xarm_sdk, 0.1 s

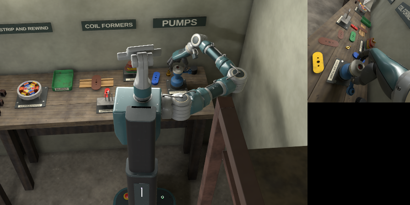R 534 -179 139, -1 -1 -100, 9 100 -1, 63, tips 15 8 125, 24 86 126, 7 86 126, -10 40 66, -21 39 60. Base. Camera -1061 -72 1545, 69 1 -73, 3 -100 1
arm.set_servo_cartesian([534.1, -179.4, 139.1, -179.5, -0.3, 175.1])
arm.set_gripper_position(561)
arm.move_thumb(15.2, 7.7, 124.6)
arm.move_index(23.7, 86.0, 125.7)
arm.move_middle(6.6, 86.1, 125.6)
arm.move_ring(-9.7, 40.4, 65.6)
arm.move_little(-21.4, 38.7, 59.6)
base.move(0.0, 0.0, 0.0)

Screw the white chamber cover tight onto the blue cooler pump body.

arm.set_servo_cartesian([534.2, -178.5, 139.3, -180.1, -0.4, 204.6])
arm.set_gripper_position(557)
arm.move_thumb(15.2, 8.0, 124.6)
arm.move_index(23.7, 85.8, 125.7)
arm.move_middle(6.6, 85.9, 125.6)
arm.move_little(-21.2, 38.8, 59.8)
base.move(-0.1, -0.1, 0.0)
